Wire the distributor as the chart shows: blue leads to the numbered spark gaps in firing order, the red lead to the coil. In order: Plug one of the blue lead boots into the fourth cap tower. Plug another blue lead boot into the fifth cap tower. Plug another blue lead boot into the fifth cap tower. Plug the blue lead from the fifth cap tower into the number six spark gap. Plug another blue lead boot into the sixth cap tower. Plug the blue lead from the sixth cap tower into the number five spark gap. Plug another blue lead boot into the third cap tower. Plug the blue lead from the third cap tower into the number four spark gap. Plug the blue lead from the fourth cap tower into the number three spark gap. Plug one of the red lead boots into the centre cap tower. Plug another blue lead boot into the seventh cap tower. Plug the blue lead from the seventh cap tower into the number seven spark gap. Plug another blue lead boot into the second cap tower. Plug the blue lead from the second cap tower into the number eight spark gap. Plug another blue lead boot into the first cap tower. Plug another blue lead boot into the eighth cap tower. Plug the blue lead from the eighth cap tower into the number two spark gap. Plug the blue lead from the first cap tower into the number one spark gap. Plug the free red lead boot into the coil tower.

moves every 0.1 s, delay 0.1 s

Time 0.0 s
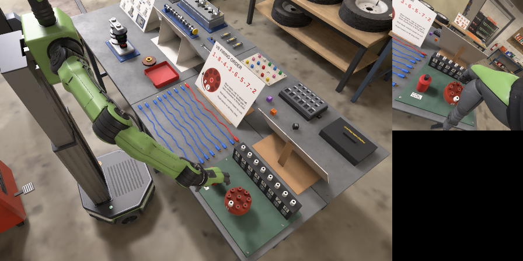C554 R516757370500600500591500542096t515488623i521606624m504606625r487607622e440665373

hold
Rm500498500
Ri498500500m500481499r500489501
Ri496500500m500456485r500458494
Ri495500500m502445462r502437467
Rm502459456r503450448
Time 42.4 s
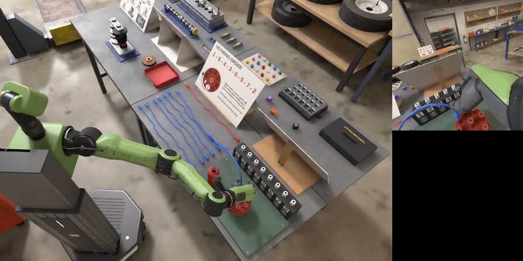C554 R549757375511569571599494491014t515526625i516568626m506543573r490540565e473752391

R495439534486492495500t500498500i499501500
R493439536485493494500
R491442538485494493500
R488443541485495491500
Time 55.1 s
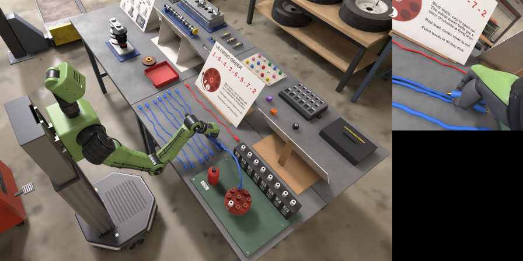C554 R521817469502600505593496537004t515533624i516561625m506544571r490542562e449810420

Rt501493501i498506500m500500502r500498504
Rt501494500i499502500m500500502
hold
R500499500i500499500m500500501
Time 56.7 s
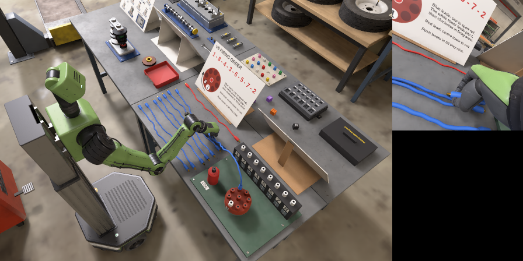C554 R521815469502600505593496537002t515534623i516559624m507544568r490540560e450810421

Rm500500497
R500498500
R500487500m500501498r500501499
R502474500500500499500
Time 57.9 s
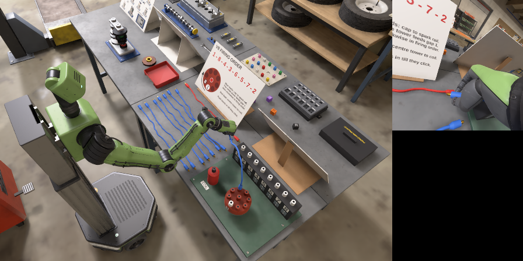C554 R545802462508599513599490510003t515534623i516559624m507545563r490542556e465798419

R514534494
R505528497
R500517499
hold
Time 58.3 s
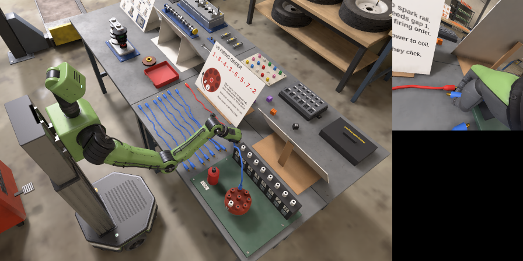C554 R550814460505599513600494505003t515534623i516559624m507545563r490542556e466797417

hold
Rt505537480i508464479m500500499r500501499
hold
hold
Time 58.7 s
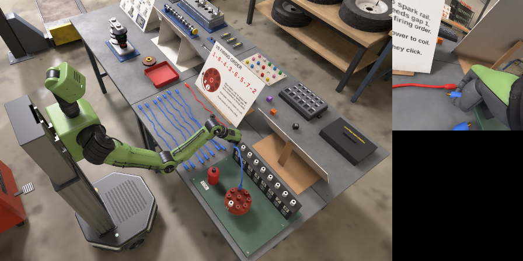C554 R550815460505599513600494505002t515535623i516559624m507545563r490543556e465798417

hold
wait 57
R500501500
R500503500
R500505500
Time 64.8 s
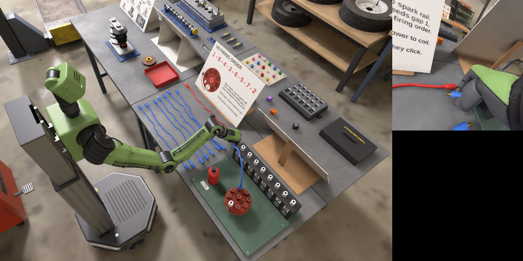C554 R550815460505599513600494505002t515535623i516559624m507545562r490543555e465798417

R500504500
hold
hold
hold
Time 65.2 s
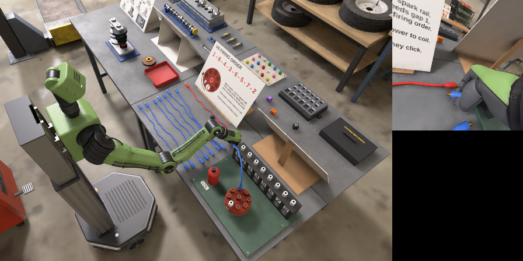C554 R550817460505599513600494505002t515535623i516559624m507545562r490543555e465798416

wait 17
Rt505537482i508463479
Rt505533485i507467483m500500501r500500501
Rt502516495i503483494m500500504r500498505
Rt500497500i500501499m500499506r500498508
Rt500492501i499507501m499499509r500500507
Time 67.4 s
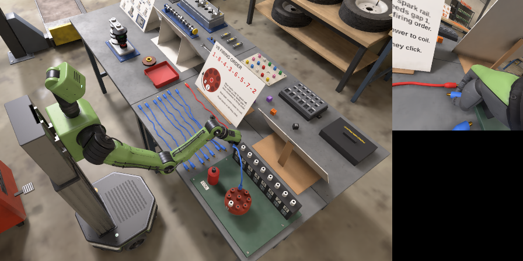C554 R550817460505599513600494505003t515534623i516560625m507545565r490542558e465798416

Rt500492501i499508501r500499507
Rt500493501i499507501m500500505r500499506
R500501501t500498500i500502500m500500502
Ri500499500m500500502r500499503
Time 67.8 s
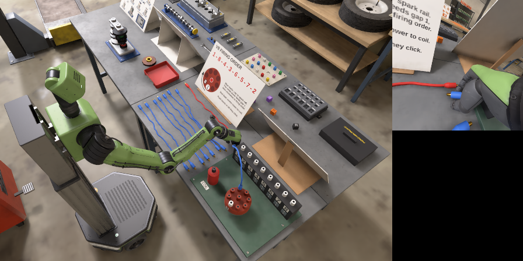C554 R550816460505599513600494505015t515526624i515568626m506544573r490540567e465798416

Rr500499501
hold
R499489499r500500499
R498473497499501500500
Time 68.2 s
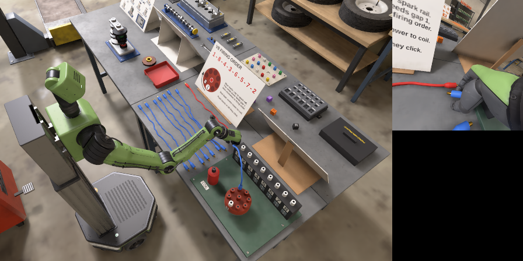C554 R550817460505599513600494505014t515526624i515567626m506544574r490539568e465798416

R498456494499500497500r500501499
R497446491500499492500r500501498
R497441482500498484500
R495440471500498474500t500499500i500501499r500500499
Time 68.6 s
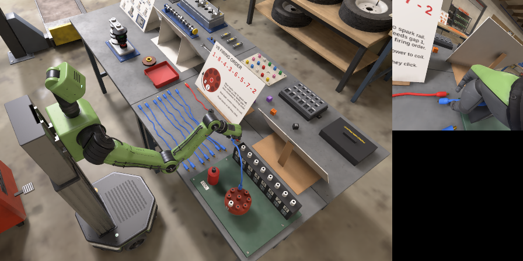C554 R550798457514598513599486505014t515526624i515567626m506544574r490540567e468795416

R492444462498496469500
R488446457494495467500i500501500
R483449458489494467500i500501500
R478452460485493468500
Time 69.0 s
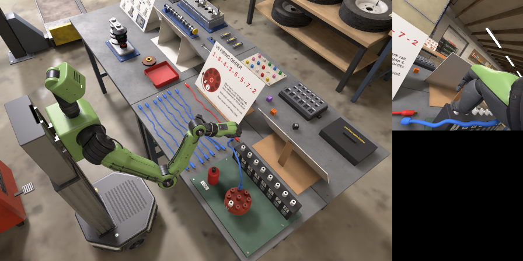C554 R547774441554584509583445512016t515525624i515568625m506544575r490540566e466799399

R472456468482491470500
R466459478479490473500t500499500
R460466496482487477500
R455473515487484480500
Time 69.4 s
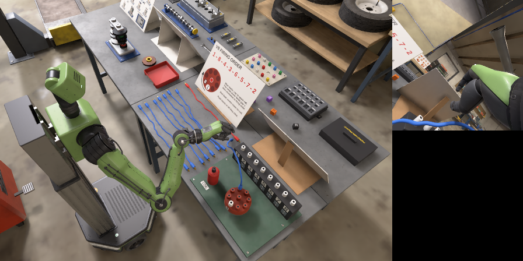C554 R534753429585553501547423543016t515525624i515568625m506544575r490540566e461792363

R456482523493483485500
R463490522497486490500
R476496515499490495500
R489500507
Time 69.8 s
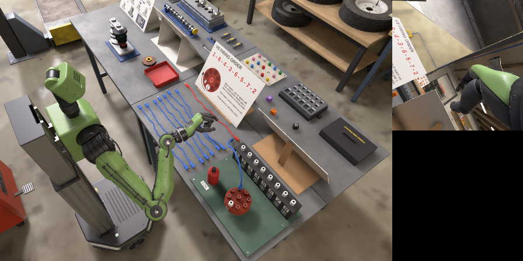C554 R519747437591539514526421555016t515525624i515568625m506544575r490540566e459789357

hold
R501501500500500500500
R501500500
hold
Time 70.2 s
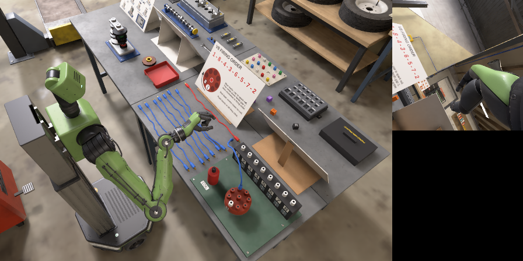C554 R518747438591538516524420556016t515525624i515568625m506544575r490540566e458789357

B500500503
B497500511
B494500523
B491500535
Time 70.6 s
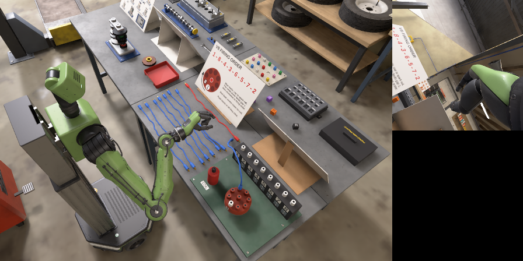C554 R518747441590538518523420556016t515525624i515568625m506544575r490540566e459789357

R499500501 B488499546
B485499556
R499500501 B483499564
B482499570
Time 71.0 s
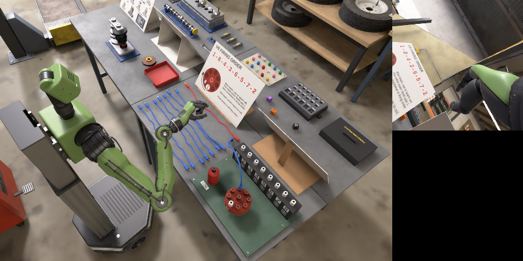C554 R510747459587538530515420559016t515525624i515568625m506544575r490540566e463790367

B480499576
R500500501 B479498580
B478498583
B478498583
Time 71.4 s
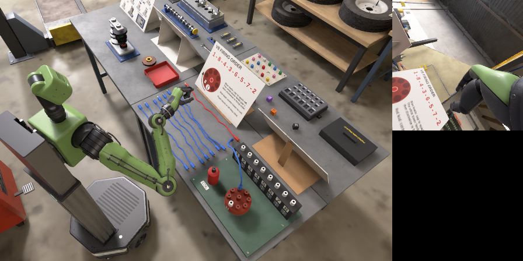C554 R490747488577538551499420560016t515525624i515568625m506544575r490540566e467791390

B479498581
B480498577
B481498573
B482499566
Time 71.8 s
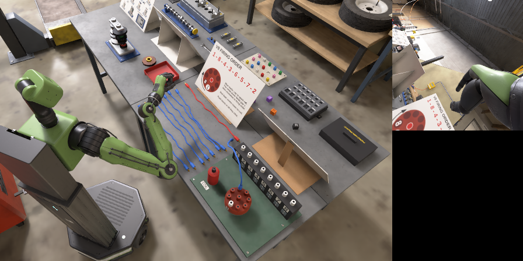C554 R469747507565538566487420559016t515525624i515568625m506544575r490540566e466791404

B484499558
B486499550
B489499540
R501500500 B493499528
